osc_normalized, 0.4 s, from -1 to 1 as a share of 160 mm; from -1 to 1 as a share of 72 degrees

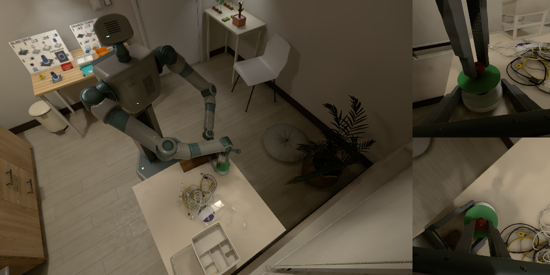R 649 104 82, 0 0 -100, 38 -93 0, 28. L 645 105 20, 81 -38 -44, -43 -90 0, 99. Base. Camera 956 -408 1290, -37 42 -83, 77 64 -2

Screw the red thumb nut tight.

[0.000, 0.000, 0.000, -0.003, -0.001, -0.553, 1.00, 0.000, 0.000, 0.000, 0.000, 0.000, 0.000, -0.38, 0.000, 0.000, 0.000]
